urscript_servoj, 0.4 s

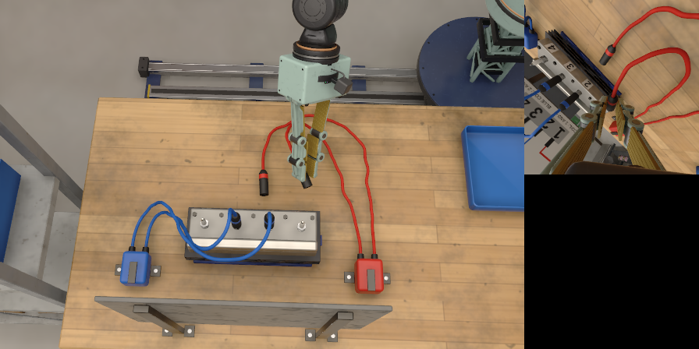R joints 57 48 91 69 35 28, 716 -733 113, 66 -3 -75, -45 78 -43, 20. Torso joints 146. Camera 1144 -806 1184, -36 -2 -93, -3 100 -1
servoj([0.9999, 0.8438, 1.5808, 1.2014, 0.6108, 0.4887])
rq_move(226)
set_torso([0.146])

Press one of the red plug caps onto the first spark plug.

servoj([0.9649, 0.7825, 1.5831, 1.0781, 0.5361, 0.0188])
rq_move(255)
